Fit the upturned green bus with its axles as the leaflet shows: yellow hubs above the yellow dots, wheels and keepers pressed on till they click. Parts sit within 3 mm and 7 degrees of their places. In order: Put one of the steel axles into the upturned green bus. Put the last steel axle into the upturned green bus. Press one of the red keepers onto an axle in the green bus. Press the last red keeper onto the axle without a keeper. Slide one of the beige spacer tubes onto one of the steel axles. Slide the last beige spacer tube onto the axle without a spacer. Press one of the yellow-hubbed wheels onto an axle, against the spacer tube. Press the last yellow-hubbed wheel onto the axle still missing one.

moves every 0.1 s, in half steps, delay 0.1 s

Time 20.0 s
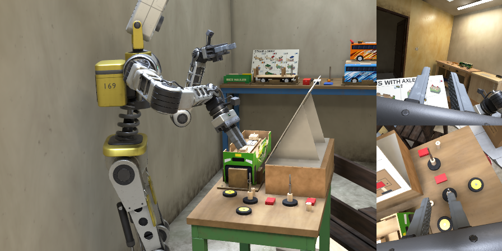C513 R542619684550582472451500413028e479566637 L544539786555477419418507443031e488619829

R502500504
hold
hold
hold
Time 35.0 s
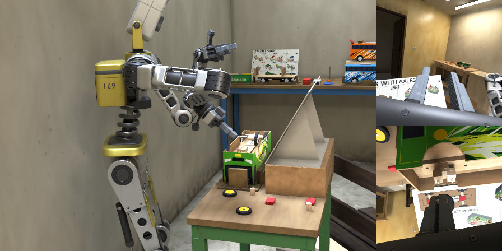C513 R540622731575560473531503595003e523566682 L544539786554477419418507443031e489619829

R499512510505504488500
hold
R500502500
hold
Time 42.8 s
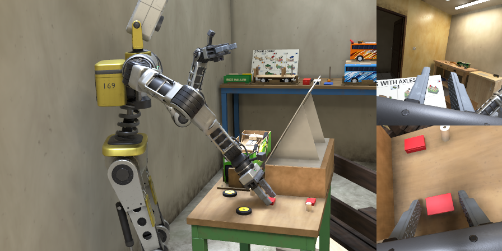C513 R566664673560577478465500406041e497571648 L544539785554477419418507443031e489619829

R500500500500500500490
R500496500500500500490
R500486500500500500490
R500470500499500498500
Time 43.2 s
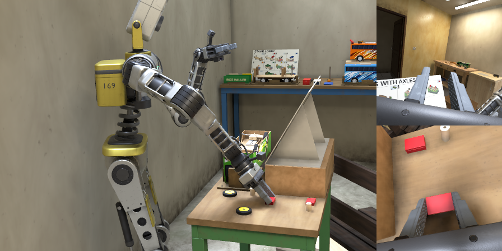C513 R566663673560577478465500406041e497571648 L544539785554477419418507443031e489619829

R496454502
R489432513500498496500e480466479
R477406528499496489500e467462472
R466396546498492483500e463470474
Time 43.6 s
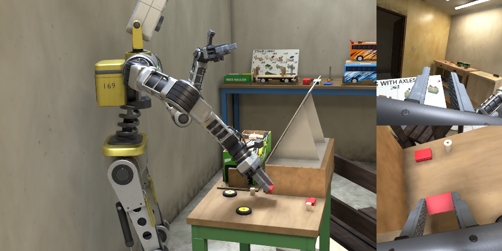C513 R564650675563575478466501406041e494566645 L544539785554477419418507443031e489619829

R461398562498490479500
R460410578498490476500
R466420593497488474500
R475434606498488476500
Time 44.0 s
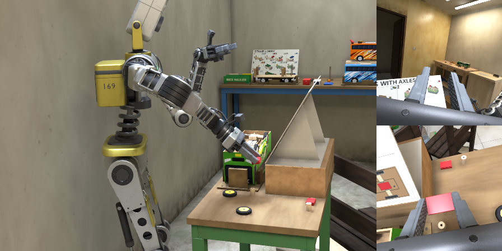C513 R554627693577561483475504403041e490562642 L544539785554477419418507443031e489619829

R488448618499492480500
R500464623498494488500e604518583
R513476625e603518603
R522486625500500500500e592518616
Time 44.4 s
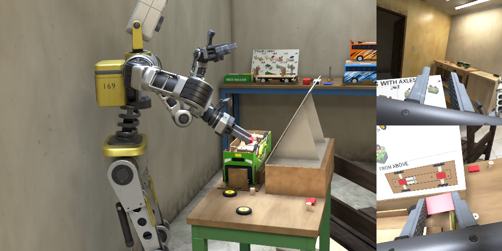C513 R554618720584553486480506402041e510566659 L544539785554477419418507443031e489619829

R525496623501502506500
R528502624502504512500
R528506624502506517500
R525510623502508521500
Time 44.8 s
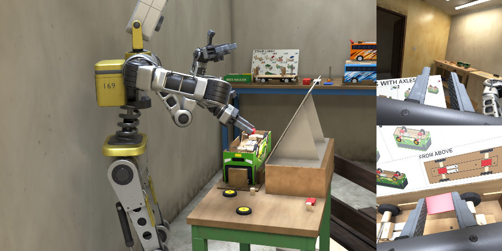C513 R559618744580558484477505403041e522569679 L544539785554477419418507443031e489619829

R522512622503508526500
R518514613504508525500
R511516596503508523500
R507514569502506517500
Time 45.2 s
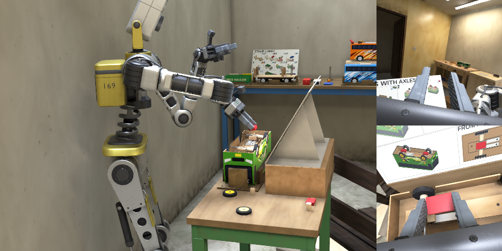C513 R563621769566572479469501405041e526572706 L544539786554477419418507443031e489619829

R503508539502504508500
R502504517
R502502504501500502500
hold
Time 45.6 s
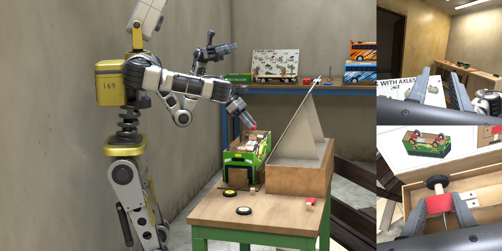C513 R564622777560577478466500406041e525574718 L544539785554477419418507443031e489619829

hold
R500500500
R500502500
R504510500
R509518500499498498500
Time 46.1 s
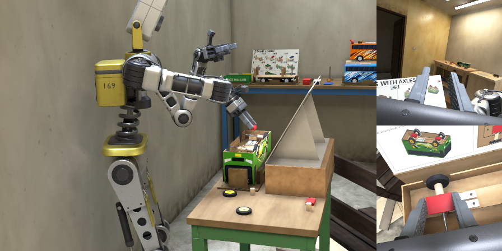C513 R564623777560577478466500406041e525574718 L544539785554477419418507443031e489619829

R506524499
R503528501
R502520499
R500512500
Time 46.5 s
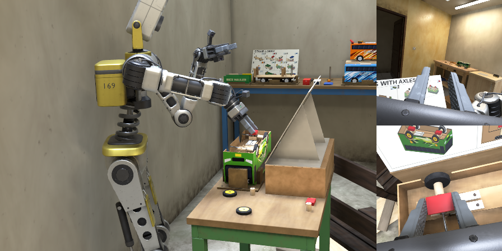C513 R565628777561576479467500406041e524576718 L544539785554477419418507443031e489619829

hold
hold
hold
R499506498501500502500
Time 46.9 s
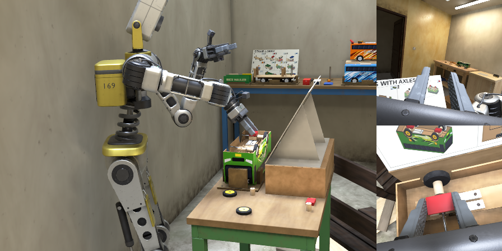C513 R565629777561576479467500406041e524577718 L544539785554477419418507443031e489619829

R499512498
R499516498500500504500
R496520497
R496526497
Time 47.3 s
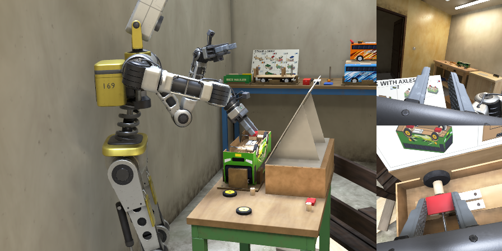C513 R565629777561577479467500406041e524577718 L543539785554477419418507443031e489619829

R496528497499502507500
hold
R496528497501500506500
R496522497500500504500
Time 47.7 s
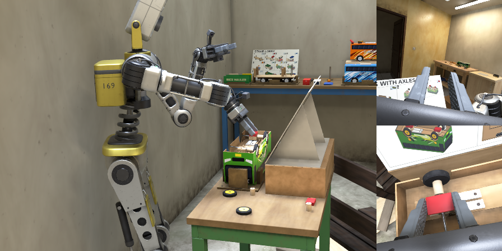C513 R565629777561576479467500406041e524577718 L543539785554477419418507443031e489619829

R499514498
R499506498499500503500
R500498500500500500500
hold
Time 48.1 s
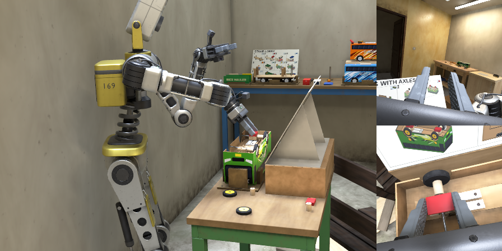C513 R565629777561577479467500406041e524577718 L544539786554477419418507443031e489619829

hold
R500496500500500500517
hold
R500498500
hold
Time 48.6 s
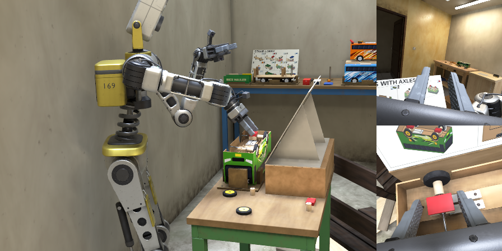C513 R565629777561577479467500406058e524577718 L544539785554477419418507443031e489619829

R498500501
R495494503
R488486504
R480476506
R475470504
